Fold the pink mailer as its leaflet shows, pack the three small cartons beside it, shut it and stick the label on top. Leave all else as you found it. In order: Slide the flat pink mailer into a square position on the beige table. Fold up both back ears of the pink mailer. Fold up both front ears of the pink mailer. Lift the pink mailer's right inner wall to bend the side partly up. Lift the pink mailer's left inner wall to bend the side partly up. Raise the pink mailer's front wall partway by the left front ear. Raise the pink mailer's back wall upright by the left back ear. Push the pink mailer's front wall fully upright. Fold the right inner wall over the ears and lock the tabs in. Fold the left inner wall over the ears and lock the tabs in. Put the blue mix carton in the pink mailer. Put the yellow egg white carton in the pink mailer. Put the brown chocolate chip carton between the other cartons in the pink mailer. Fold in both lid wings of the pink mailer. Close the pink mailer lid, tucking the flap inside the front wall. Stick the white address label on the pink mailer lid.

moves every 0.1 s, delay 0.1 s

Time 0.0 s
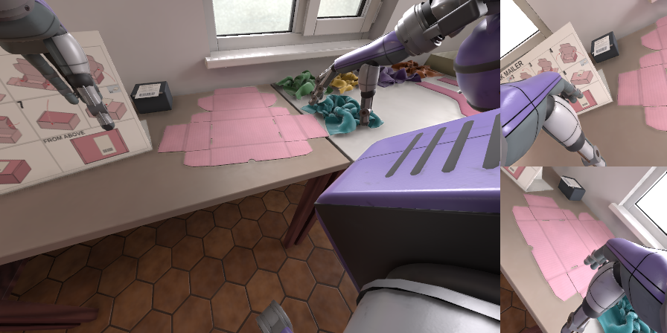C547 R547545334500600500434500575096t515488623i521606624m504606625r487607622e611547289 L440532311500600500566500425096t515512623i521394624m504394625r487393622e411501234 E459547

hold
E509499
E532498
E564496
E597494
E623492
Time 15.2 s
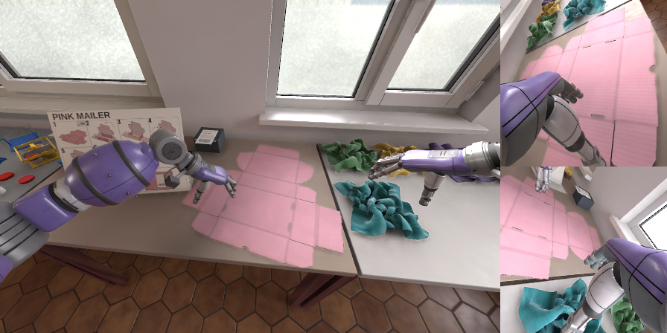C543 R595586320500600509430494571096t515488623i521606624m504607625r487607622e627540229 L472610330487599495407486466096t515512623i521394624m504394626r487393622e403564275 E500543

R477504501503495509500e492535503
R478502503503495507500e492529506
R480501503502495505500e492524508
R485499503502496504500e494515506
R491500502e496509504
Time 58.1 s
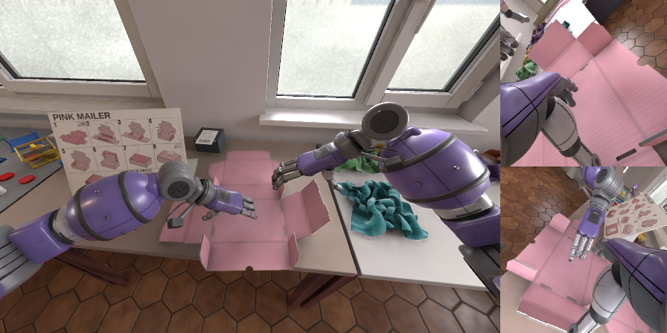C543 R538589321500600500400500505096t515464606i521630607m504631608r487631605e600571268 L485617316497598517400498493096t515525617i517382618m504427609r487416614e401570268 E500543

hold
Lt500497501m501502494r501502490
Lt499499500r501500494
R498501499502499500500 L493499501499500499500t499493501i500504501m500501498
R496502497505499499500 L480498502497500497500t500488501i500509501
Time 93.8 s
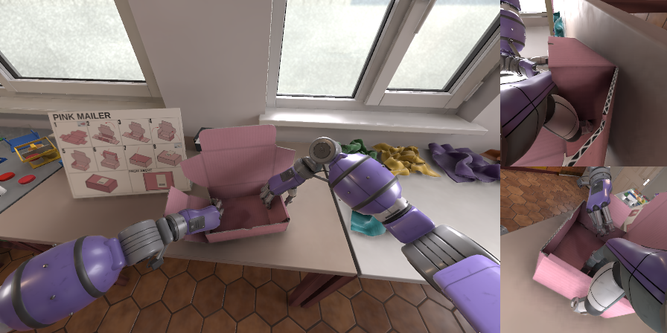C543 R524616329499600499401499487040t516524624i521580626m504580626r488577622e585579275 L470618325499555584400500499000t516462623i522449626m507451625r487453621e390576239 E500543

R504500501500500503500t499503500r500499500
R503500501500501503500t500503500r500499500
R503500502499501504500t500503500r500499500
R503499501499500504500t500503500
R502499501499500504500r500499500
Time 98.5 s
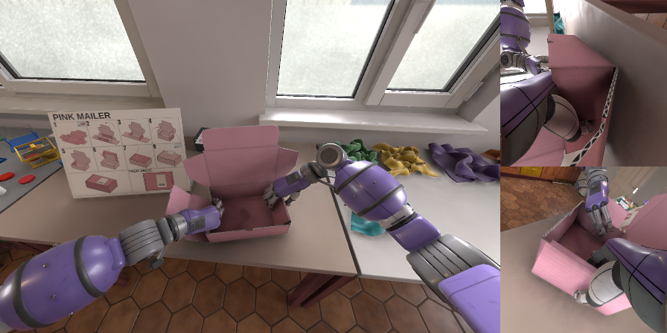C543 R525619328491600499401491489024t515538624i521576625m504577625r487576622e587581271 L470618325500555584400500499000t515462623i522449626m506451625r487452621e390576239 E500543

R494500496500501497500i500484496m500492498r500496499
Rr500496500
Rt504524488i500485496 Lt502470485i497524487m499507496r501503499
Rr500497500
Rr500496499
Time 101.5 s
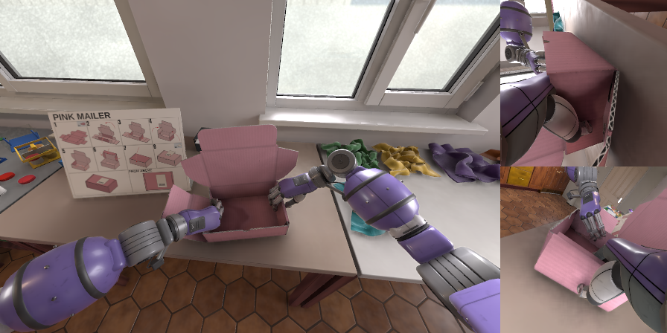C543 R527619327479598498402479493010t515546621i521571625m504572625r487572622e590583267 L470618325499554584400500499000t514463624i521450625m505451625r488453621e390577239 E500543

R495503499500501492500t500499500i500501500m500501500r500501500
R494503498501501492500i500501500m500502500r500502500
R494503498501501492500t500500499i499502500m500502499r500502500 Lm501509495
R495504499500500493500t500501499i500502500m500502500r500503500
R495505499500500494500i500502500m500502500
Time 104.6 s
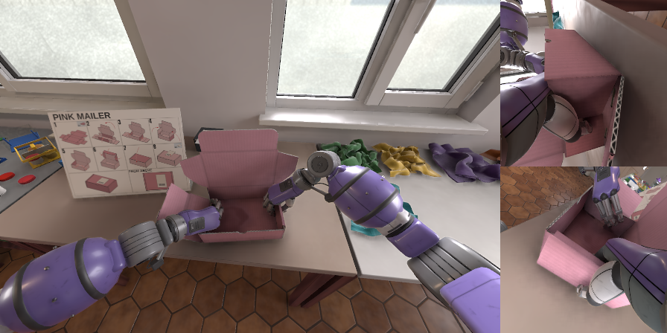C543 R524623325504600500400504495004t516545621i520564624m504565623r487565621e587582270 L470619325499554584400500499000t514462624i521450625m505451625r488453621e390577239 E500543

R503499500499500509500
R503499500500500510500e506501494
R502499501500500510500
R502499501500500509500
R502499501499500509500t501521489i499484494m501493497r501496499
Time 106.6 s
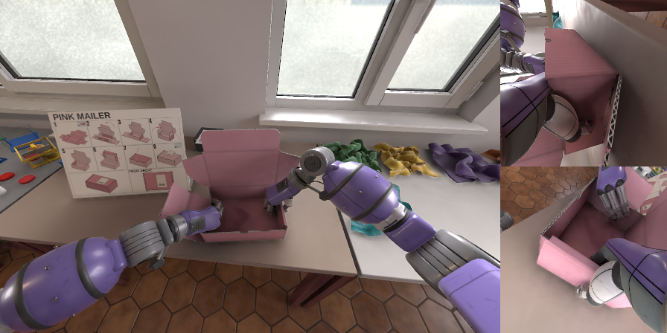C543 R525623325519598501402519497004t515544622i520563624m505564623r488564621e586580273 L470619325499554584400500499000t514462624i521450625m503451625r487452621e391577239 E500543

Li498523488m502510495
hold
Rt501518492i499491498m500496499r500498499
Rt500506498i500497500m500498500r500499500
Rt500499500i500501500m500501500r500501500
Rt500499500i500501500m500501500r500501500
Rt500499500i500502500m500502500r500502500
Rt500498500i500503500m500502500r500503500
Rt500492500i500507501m500507501r500506500
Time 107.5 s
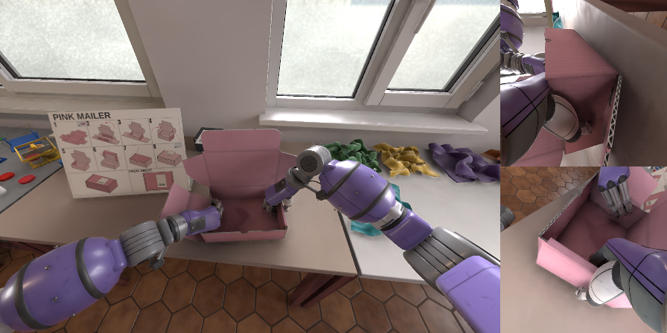C543 R525623325522598501402522498009t515541623i521564624m505566623r488566621e586580274 L470619325499554584400500499000t514463624i520450625m503452625r487452621e391577239 E500543

Rt500480501i500517501m500513501r500511500
Rt500481501i500520502m499511502r500508501
Rt500486501i500522502m499511502r500504501
Ri499520501m499509502
Rt500497500i499518500m499508501
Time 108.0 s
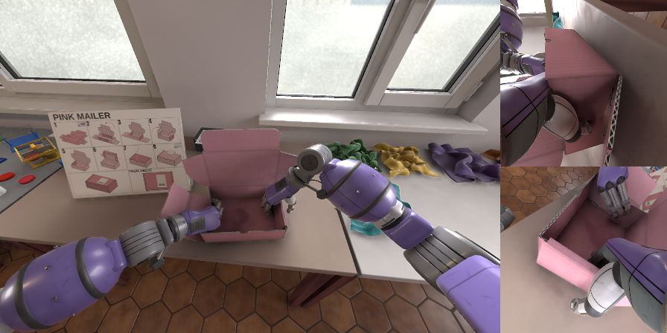C543 R526622325521598501402521498042t515521624i521577625m504578625r488576622e586579274 L470619325499554584400500499000t514463624i520450625m503452625r487452621e391577239 E500543

R500506499499500500500i500516500
R501506498499500505500i500514500m500504501r500499499
R503505496499501510500r500498499 Li499522488m502510493
R503503495499501512500i501510500
R503500496500501512500i501504500m500500501 Li499521489m501509495
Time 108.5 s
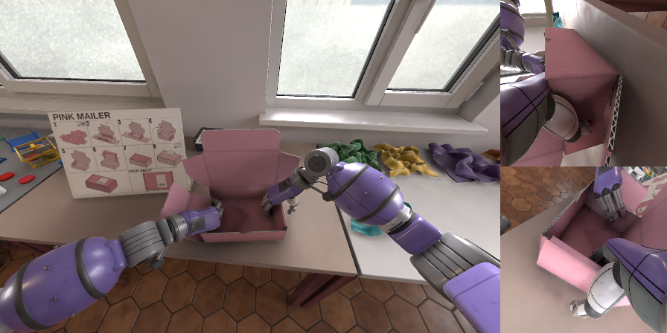C543 R526622324511599500401511498054t515519624i520592625m504583625r488577622e588580271 L470619325499554584400500499000t514463624i520450625m505452625r487452621e390577239 E500543

R502499498500500508500i500492501m500499500 Lm499504498
R501500499500500503500i500486501m500496500r500497500
Ri500486500m500494499 Lt504469485m500508495
Ri500490499m500494499
Ri500494500m500495500
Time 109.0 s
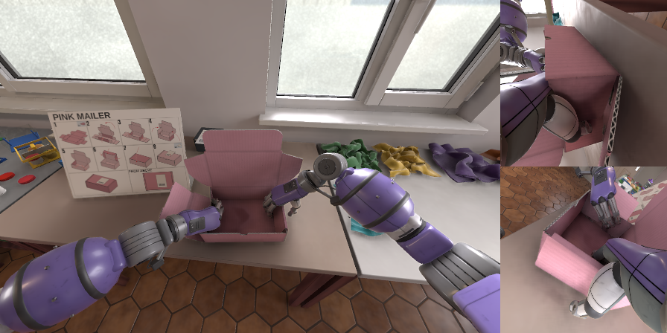C543 R526622323501600500400501499046t515519624i521579625m504579626r488576622e591582267 L470619325500554584400500499000t514462623i520450625m504451625r487452622e391577239 E500543

Rt500498501i500500501r500499500 Lm502510494
Rt499486501i500516499m500508500r500504500
Rt497468497i500536492m500524497r500516500
Rt498456488i500545484m500542489r500536493 Lm499506497
Rt501460482i500532486m500539486r500541487
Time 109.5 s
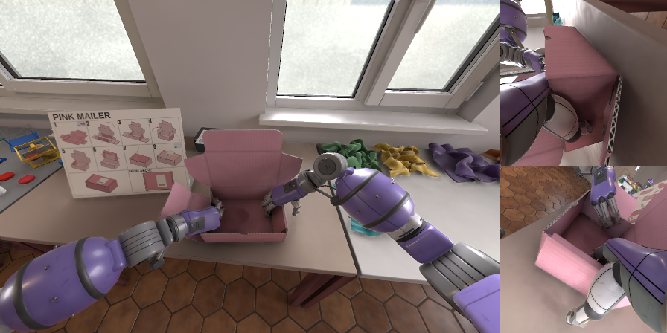C543 R526622323501600500400501499086t513496624i521602622m504593624r488587622e591582267 L470619325500554584400500499000t514463624i520450625m506451625r487452622e390577239 E500543

Ri500519488r500537483
Ri500508494m500514492r500522488 Lm501509495
Rt501497496m500507495r500509494
hold
hold
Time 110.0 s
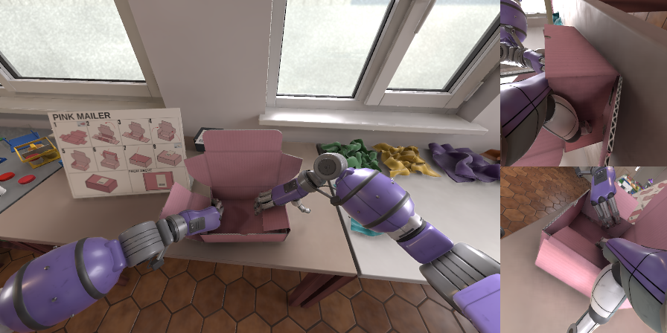C543 R526622323501600500400501499096t515464606i521630607m504630608r487631604e591582267 L470619325500554584400500499000t514462623i520450625m504451625r487452622e390577239 E500543

R496497498500501501500t500504505i500495505m500495505r500495505
R491494495500502501500t499510509i500490509m501489510r500490509
R490493494500502501500t500511509i500488510m501488510r500488510
R490493495500502501500t500510507i500487509m500487509r500487509
R491493497500501502500t500503503i500486509m500487508r500487508
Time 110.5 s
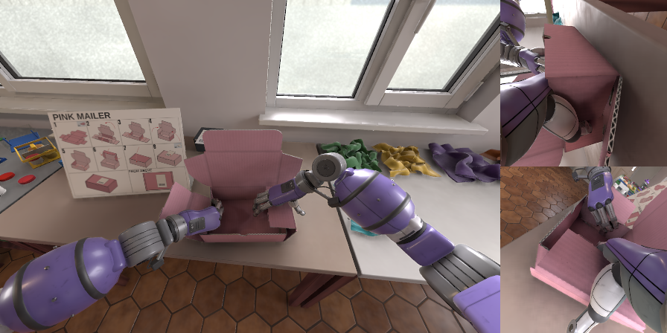C543 R523620321500600500400500501096t515473615i521619616m504619618r488620614e591582267 L470619325500554584400500499000t514462623i520450625m504451625r487452622e390577239 E500543

R491494499t500496496i500497502m500500499r500495503
R491494500500500502500t500498498i500496501m500499500r500498501
R492494500500500502500t500504501i500496501m500499500r500497502
R492494501500500502500t500507503i500498500r500495503
R493493501500500502500t500507503i500499499m500496502r500494502
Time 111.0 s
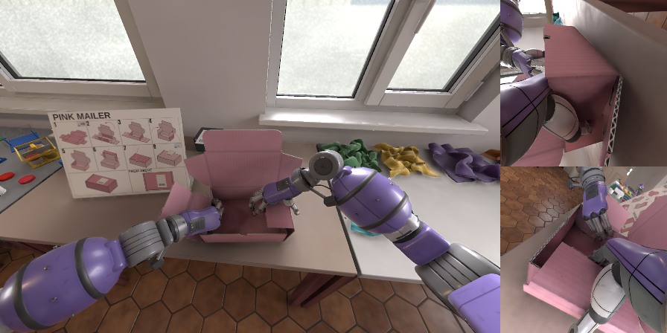C543 R518616321497600500400497502096t515476616i521605624m504611622r488610620e589583268 L470619325500554584400500499000t514462623i520450625m504451625r487452622e390577239 E500543

R496493500500500507500t500506503i500499500m500495502r500494501
R499493500500500512500t500505503m500496502
R501493500500500514500t500504502i500501500m500497502r500497500
R502493500501500514500t500505502i500501500m500497502r500497500
R502494500501500514500t500505502i501500500m500496501r500496500
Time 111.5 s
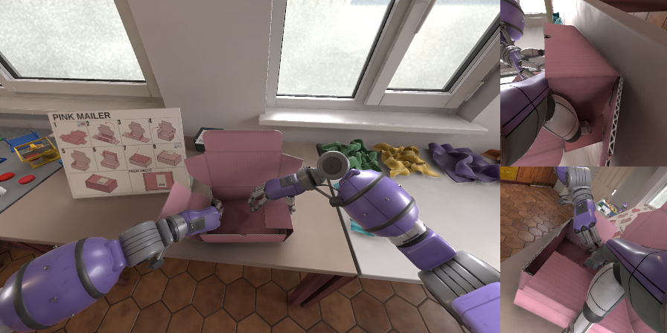C543 R516611321476597500403476501096t515484620i521601626m504605625r488602621e591585264 L470619325500554584400500499000t514462623i520450625m504451625r487452622e390577239 E500543

R501494500500500514500i500499500
R500493500500500514500t500503501i500499500m500497500r500498500
R500493501500500514500t500498500i500507498m500504499r500507500
R500497501500500508500t501501501r500507500
R500499500r500506500
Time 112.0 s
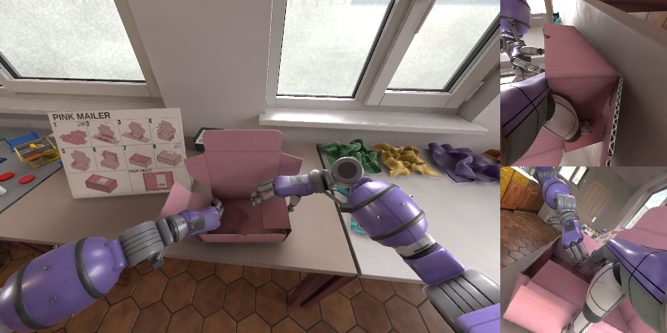C543 R516608321455589501411455502096t515486622i521604625m504604625r488603622e591588259 L470619325500554584400500499000t514462623i520450625m504451625r487452622e390577239 E500543

hold
Rt500503501r500501500
Rt500503501
Rt500504501
Lt505469485i499520490r501504498
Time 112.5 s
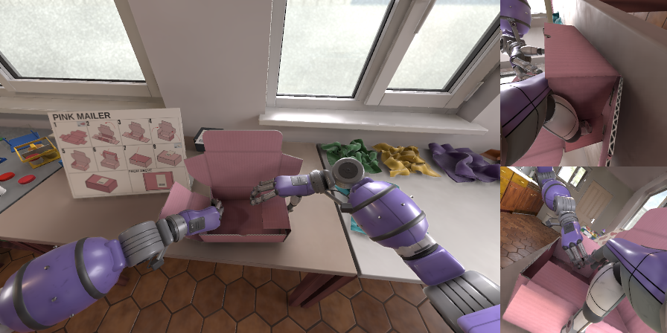C543 R516608321455589501411455501096t515487622i521606624m504607625r488607622e591588259 L470619325500554584400500499000t514462623i520450625m504451625r487452622e390577239 E500543

Rt500505501
Rt500504501
hold
Rt500503501
Rt500502500
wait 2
R499501500500500501500
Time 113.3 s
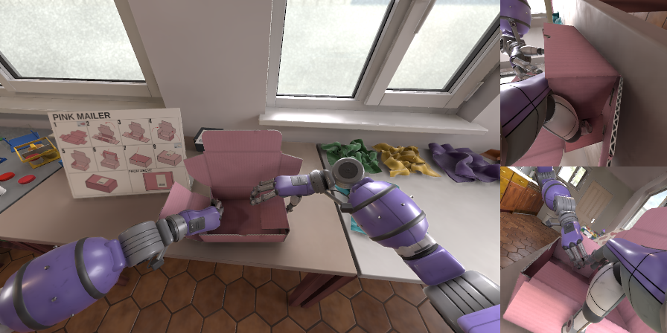C543 R516608321455589501411455501096t515490623i521606624m504607625r488607622e591588259 L470619325500554584400500499000t514462623i520450625m504451625r487452622e390577239 E500543

Rt500502501
R501500500t500496499i500494501m500495500r500494500
R503499500500500502500t500495499i500489501m500490500r500489500
R505500500500501503500i500488501m500488501r500488500
R505501499500501503500i500492499m500487500r500488500
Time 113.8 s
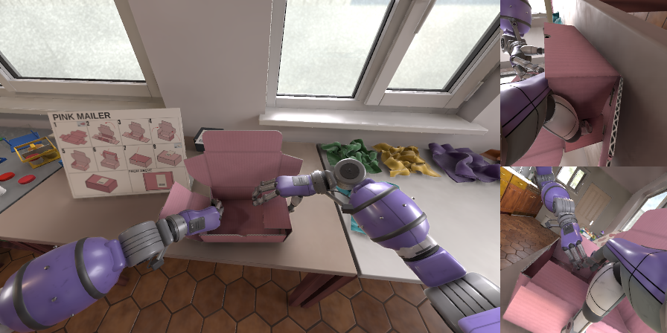C543 R516608321452588501412452501096t515485622i521597626m504599625r488599622e591588258 L470619325500554584400500499000t514462624i520450625m504451625r487452622e390577239 E500543

R505500499500500503500i500491499m500488500r500488500
R505500500500500503500i500489500m500488500r500488500
R505500500t500501500i500493500m500493500r500494500
R505501500500500501500t500510503i500499500m500501500r500499500
R504501500t500522505i500495500m500500499
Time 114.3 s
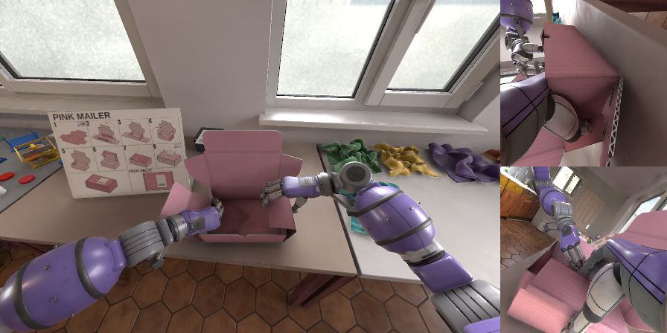C543 R519608320448586501414448502083t515485622i521583625m504583625r488583622e592589256 L470619325500554584400500499000t514462624i520450625m504451625r487452622e390577239 E500543

R503501500t501534504i500488499m500496499
R503501500t501532502i500486499m500494499
R503501500500500499500t501532498i500483497m500487499r500499500
R502501500500500496500t501520497i500487498m500488499r500493500
R499501500499500491500t501518494i500484497m500483499r500487500
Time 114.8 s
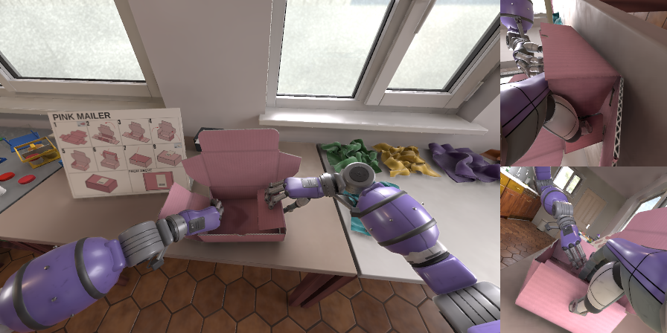C543 R521608320449586501414449502035t516521626i521567624m504574624r488583622e593589255 L470619325500554584400500499000t514462624i520450625m504451625r488453621e390577239 E500543

R496501501499500488500t501512495i499484498m500483499r500484500
R496501501500500486500t500507497i499488499m500488500r500483500
R496501500500500486500t500506498m500494500r500483500
R497501500500500486500t500503499i500497499m500498500r500487500
R498504500499500485500t500501500i500499500e501489514
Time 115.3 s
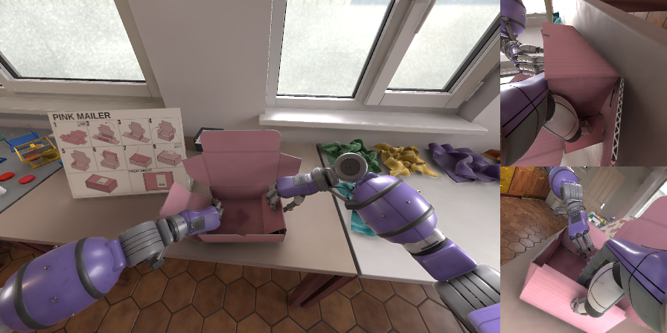C543 R521609320471596501404471502021t515522624i520557624m504558624r488559622e594585260 L470619325500554584400500499000t514462624i520450625m504451625r488453621e390577239 E500543

R499509500499500483500t501500500i501501500r500498499
R502514500499500484500t500499500r500498499
R506519500499500486500t500499500m500500501
R508524500499501490500t500499500i500501501r500499500
R508529500498501494500
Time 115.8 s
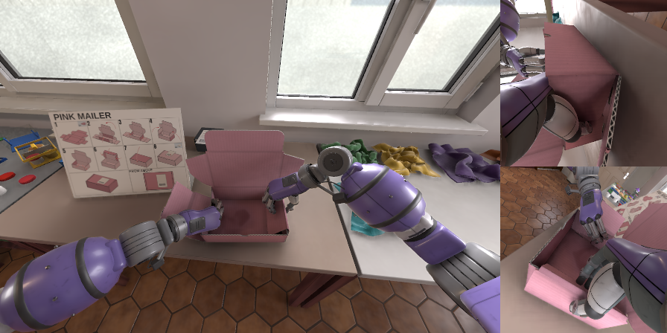C543 R521613321496600501400496502027t515518624i521558624m504560625r487557622e593580267 L470619325500554584400500499000t514463624i520451625m504451625r487451622e391577239 E500543

R509529500t500501500r500498499
Rt500502500r501498499
R510522499t500502500i500499500
Rr501499500
Ri500499500
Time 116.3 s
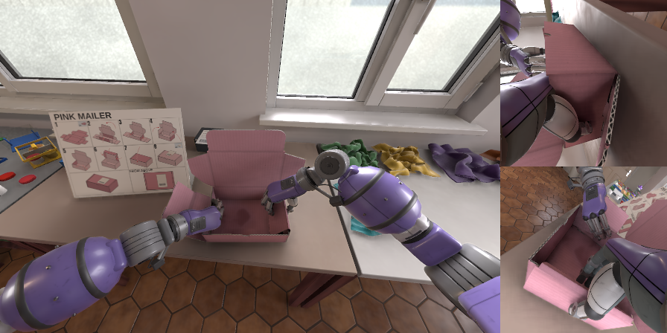C543 R521615321496600502400496502032t515515624i521560625m504563626r487560622e592581267 L470619325499554584400500499000t514463624i520451625m504451625r487451622e391577240 E500543

R507516499498501497500m500495499
R502506500499500499500
R500501500499500500500
R500501500m500495499
hold
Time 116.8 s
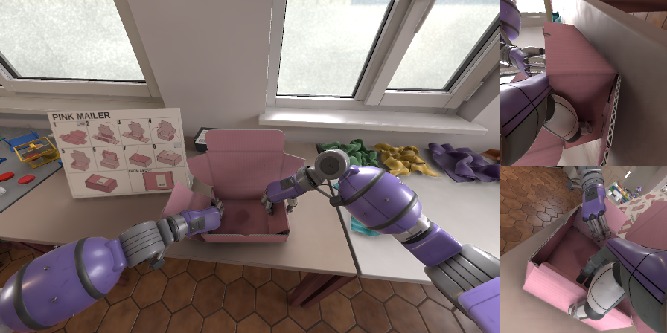C543 R520614321496600502400495502033t515514625i521561625m504563626r488560622e592581267 L470619325499554584400500499000t514463624i520451625m504451625r487451622e391577239 E500543

hold
hold
R502502500498501499500t500502500m500498499
R503502499497502498500t500501500i500499500m500499500r499500500
R505502499t500499500i500501500m500501500r500501500
R506503500499500498500t500498500i500502500m500501500r500502500
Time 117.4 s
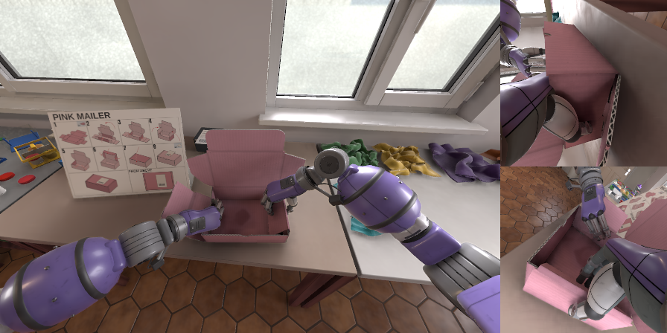C543 R521614321497600500400497503034t515513625i521561626m504563627r488560622e592581267 L470619325499554584400500499000t514463624i520451625m504451625r487451622e391577239 E500543

R506504500t500497500i500502500m500502500r501502500
R506505500t500496499i500502499m500501499r500502499 Lt504468485i499518491r501506497
R507506500t500494499i500510499m500509498r500511499
R507506500499501498500t500494500i500518499m501513498r500518499
Rt500498501i499518499m501514498r501517499
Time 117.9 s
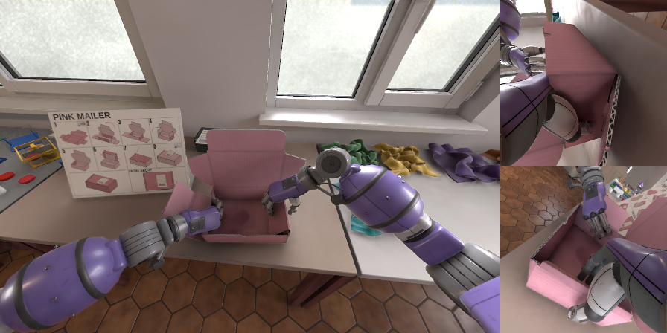C543 R523615320498600500400498503049t515508624i521571625m504573626r488570622e593580267 L470619325499554584400500499000t514463624i520451625m504451625r487451622e391577239 E500543

Rt500502500i499513498m501511498r501512499
R500502500500500500500t500505500i500502500r500502500
R500501500t500505500i500496501m500503500r499498500
Rt500505500i500494501m499500500
Ri500495501m499495501r500497500
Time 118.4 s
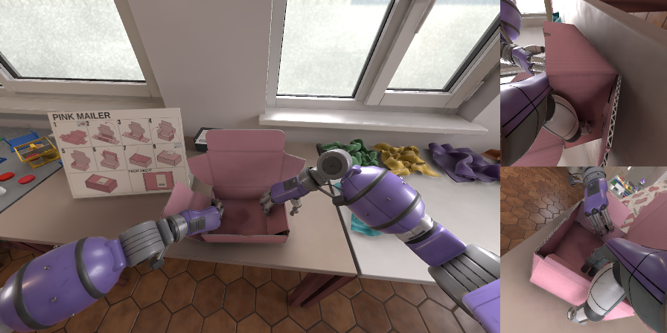C543 R524616320499600500400499504061t515510624i521585625m505586624r488583621e593581266 L470619325499554584400500499000t513463624i520451625m504451625r487451622e390577239 E500543

R501505500500500499500i500495500m500494501
R502510500500500498500i500495500r500499500
R502513500500500497500i500495500m500497501
R503515500
R504512500499500498500m500497501
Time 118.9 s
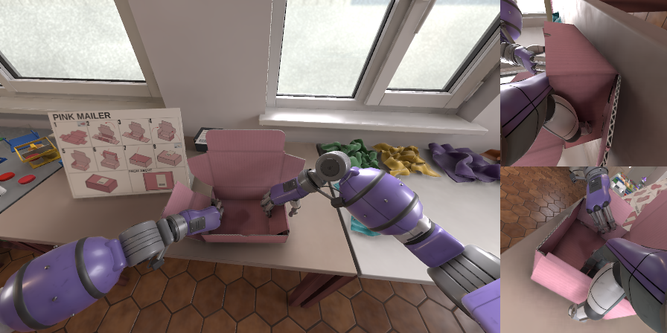C543 R524618321501600500400501504053t515513624i521581625m504582625r488581621e593581266 L470619325499554584400500499000t513463624i520451625m504451625r487451622e391577239 E500543

R504510500
Ri500495500m500496500
hold
R504508499t500497500i500498501m500499501r500503501
R503506499t500491500i500505501m499506501r500509500
R501503499499501499500t500487500i500512501m499513501r500512500
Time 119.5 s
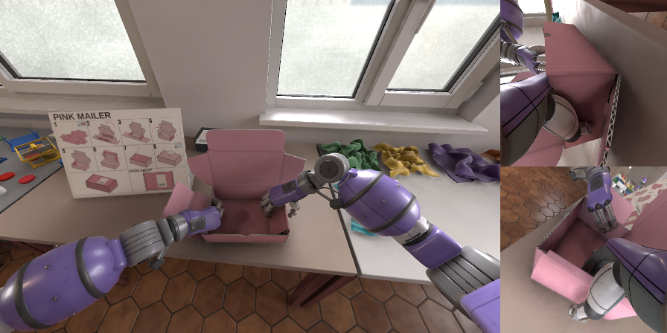C543 R524619321500600500400500503054t515513624i521581625m504582625r487582622e593581266 L470619325499554584400500499000t513463624i520451625m504451625r487451622e391577239 E500543

R499500498499502500500i500512500m500513500r500510500
R497497498500502501500i500509499m500509500
R496495493498506500500i500503499m500503500
R497495487495511500500i500499500m500498500
R498496481494514500500i500498500
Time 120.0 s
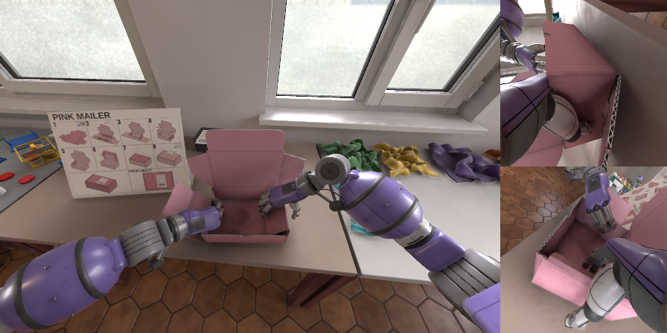C543 R523618319500600498400500509082t515500624i521596625m504597626r487595622e593582265 L470619325499554584400500499000t513463624i520451625m504451625r487451622e390577239 E500543

R498498478494516499500i500498500
R497498477494517498500r500499499
R497498479495517498500
R495499480495517499500r500498500 Li499517492m500508496
R494500482496517498500
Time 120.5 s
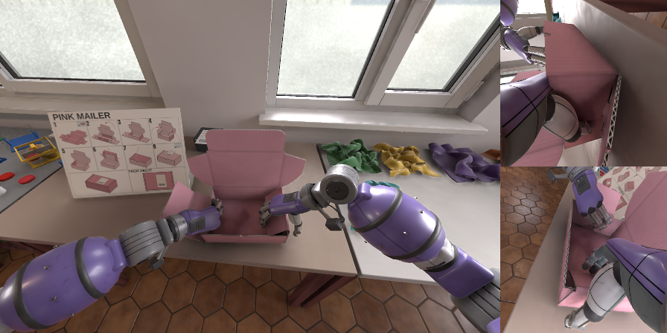C543 R521616306500599488409505540079t515500624i521594625m504594626r487596621e598584256 L470619325500554584400500499000t513463624i520451625m504451625r487451622e390577239 E500543

R493500488497517497500
R493499495498516497500r501497500 Lt505468484i498519490m502511494
R493499498498515498500
R493500500498515498500
R493500504499515497500r500497501 Li499517491m503512493
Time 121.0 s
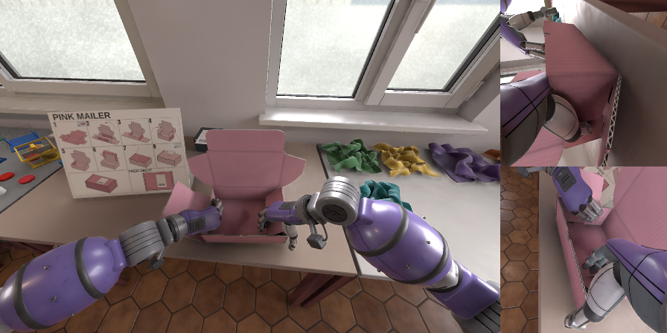C543 R518616301499599484423510563079t515500624i521594625m504594626r488595621e596587254 L470619325500554584400500499000t513463624i521451625m502451625r487451622e390577239 E500543

R493500507500514497500
R496500507500510498500 L498503502499499500500
R498500507r499500500 L498503502497499500500i499517492m501509495
R500500506500502500500r498500500 L498503502496500500500
R499500506r498501500 L498503501496500500500
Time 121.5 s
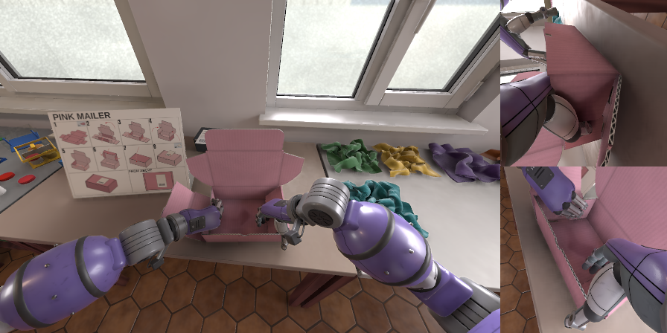C543 R515616304499598483438513578079t515500624i521594625m504594626r489592622e591590256 L470619325499556583400500499000t513463624i520451625m504451625r487452621e390576240 E500543

R499501506500501499500 L498502501496500500500i498519490m503511493
R499501505500502499500r499501500 L499502501496499500500
R500500503 L499503502497499500500
Rr500501500 Li499517491m503512493r501504498
hold
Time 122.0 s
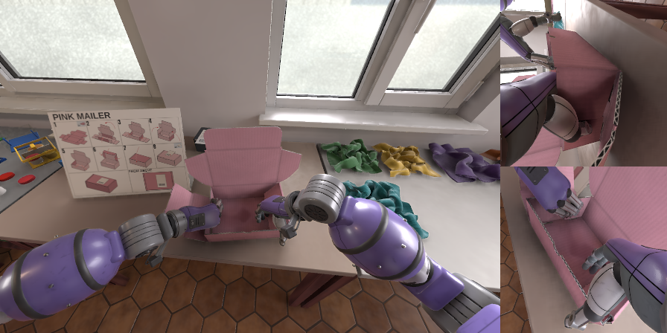C543 R515616307499599483440513579079t515500624i521594625m504594626r487594622e589590258 L470618325499560580400500499000t513463624i520451625m502452624r487452621e390574242 E500543

Lm503511493
R499501500 Lm501508496
R496503500497499499500
R493505500494498499500
R493507499493497499500 Lm500507496
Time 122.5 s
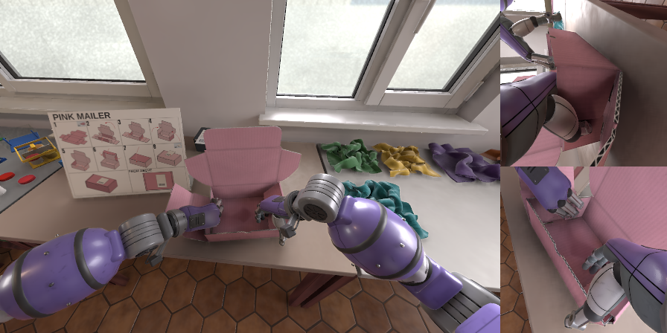C543 R514616307500598480440516578079t515500624i521594625m504594626r487595622e587590260 L470618325499560580400500499000t514463624i520450625m505451625r487452621e389574242 E500543

R496510497493498500500 Lm499506497
R498512497496499500500
R500511499 Lm500507496
R500507500 Lm501509495
hold
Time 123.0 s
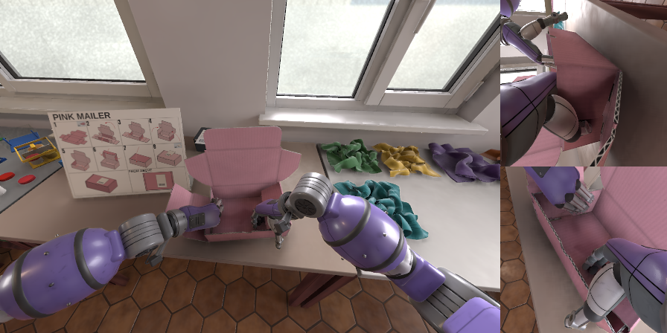C543 R512620306501596473438521575079t515500624i521594625m504593625r487595622e586591260 L470618325499560580400500499000t514462624i520450625m504451625r487452621e389574242 E500543

Lm500508496
R501505499498500499500m500502501r501500500 Lm499506497
Rt500503500i500498500m500498501r500498500
R500504501496500499500t500506500i500495500m500495501r500495500 Lm501509495r501504498
R499504503493500499500 L499503501
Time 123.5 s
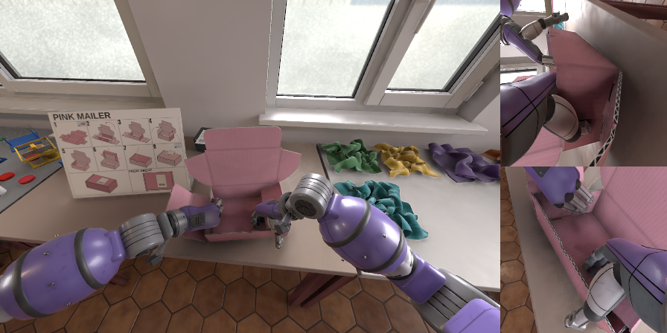C543 R512621306501597474437521575077t515500624i521593625m504592625r488594622e586591260 L470619325499560580400500499000t514462624i520450625m504451625r487452621e390574243 E500543

R498504504492500499500t500506500i500495500m500495500r500495500
R498504503492500498500t500505500i500498500m500499500r500494500 Lm499505497
Rt501518499i500492500m500497500 Lt505468484m498504498
Rt501528497i500486500m500494500
Rt501522498i500490500m500496500 Lm500508496
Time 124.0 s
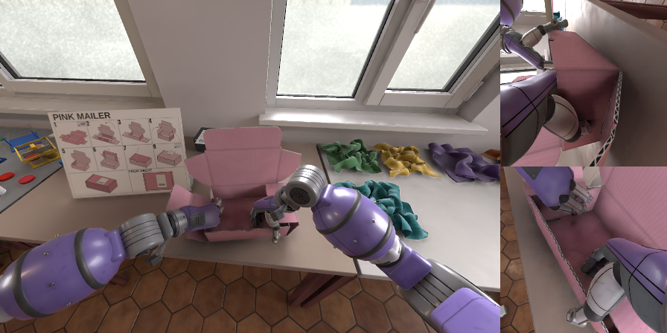C543 R511620308502594467438527573057t516513624i521583626m504586625r488587621e583590264 L470619325499560580400500499000t514462623i520450625m505450625r487452621e390574242 E500543

Ri500491499m500491500r500496501
Rt500504500i500495499m500491500r500490501
Rt499500500r500485501 Lm499507497
Rt499498501i500499500m500496500r500487500 L499504501500500500500
Rr500491500 L499504500502500500500
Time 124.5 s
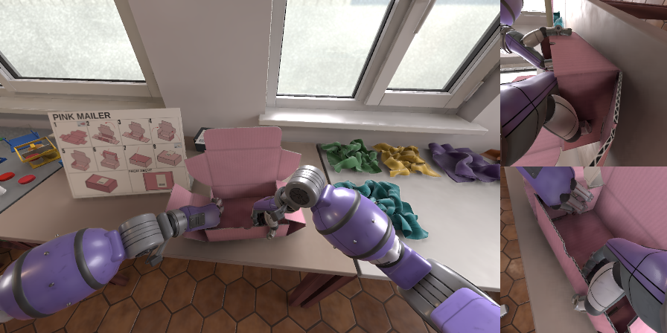C543 R511621307502594466438528573030t516528623i521572625m504575625r488578622e583590263 L470618325499560580400500499000t514462623i520450625m505450625r487452621e390574242 E500543

R500501501t499498501i500501500 L499505500504499500500i499519491m501509495r501503499
Rt500498501 L499505500505499501500
Ri500501501 L499506500504500501500
Rt500498500 Lm499507496r501504498
Ri500501500
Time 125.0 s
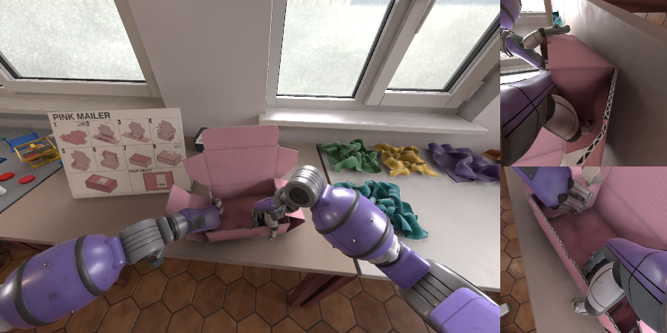C543 R511621307503594465438529573035t516523624i521573625m504573624r488569622e582590264 L470618325499555583400500499000t514462623i520449625m506451625r487452621e390576240 E500543

Rm500501501
Li499520490m501510494
R500500501499500500500t500503500i500499500m500500501
R500499501497500500500t500509499i500496500m500499500
R500499501495500500500t501514497i500493499m500497499 Lm500508496
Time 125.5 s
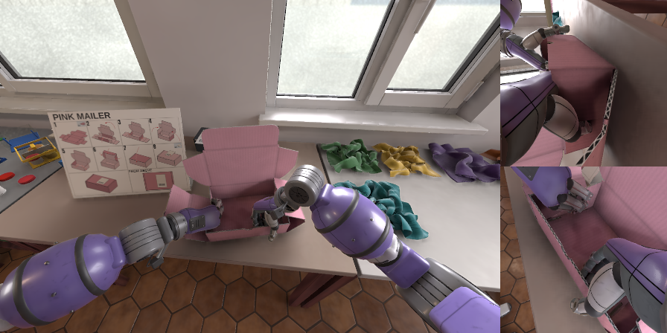C543 R511621307503593464438530572035t516523624i521573625m504572625r488569622e582590264 L470618325499556583400500499000t514462623i520449625m505451625r487452621e390576240 E500543

R499498501495500500500i500494499
R499498502496500499500t501512497i500493499m500495499r500498500 L499506500501500500500
Rt500511497i500493498m500495499 L499505500500500500500
Rt500512496i500491497m500495499 L499504501498500500500
Rt501512496i500488497m500496499 L499503501497500500500
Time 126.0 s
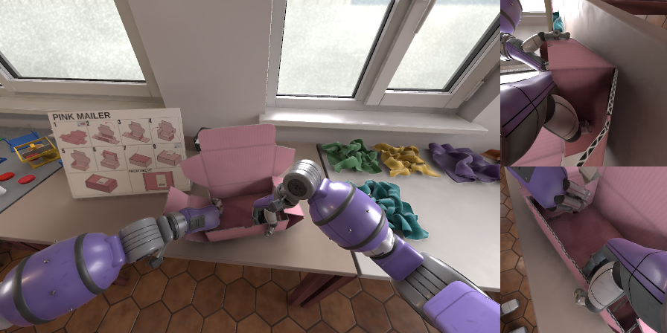C543 R511620307503591458438534571014t517538621i521567624m504566624r488567622e581590266 L470619325499557582400500499000t514462623i520449626m505451625r487453621e390576240 E500543

Rt501511496i499486496m500497499 L499502501498500500500
Rt501511496i499485495m500497499
R499500498499501500500 Lm500509495r501502499
R498500495499503500500t501514494i500481494m500495499r500496500
R497501492499504500500r500495500 Lm501510494
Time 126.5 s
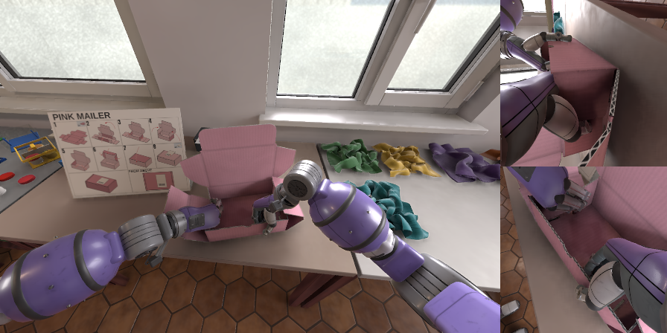C543 R511620307502591458439534572005t517543619i520565624m504562622r488567622e581590266 L470618325499559581400500499000t514462623i520449626m503451625r488453621e389574242 E500543

R496501491499505499500m500496500r500495500 Lm503512492
R497501493499504499500t501515494i499480493m500497500r500496500
Ri499478492m500497500 L499503501499499500500
Rt500516493m500496499r500498500 Lm502511493
Rt500517493i500478492m500495499r500498500
